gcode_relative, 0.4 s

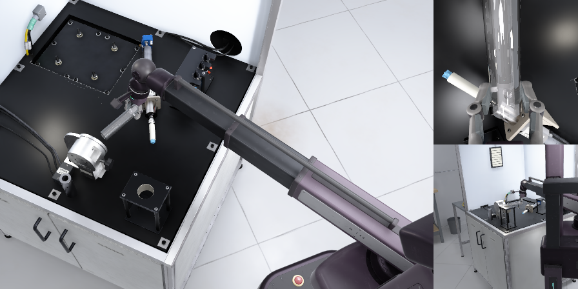R 803 518 117, -3 27 -96, 89 45 10, 34. Camera -81 675 1487, 43 -24 -87, -37 -93 7

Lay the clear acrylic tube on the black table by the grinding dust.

G91 G1 X-71.0 Y-65.6 Z-1.9 A-2.1 B1.8 C-32.7 S0.1
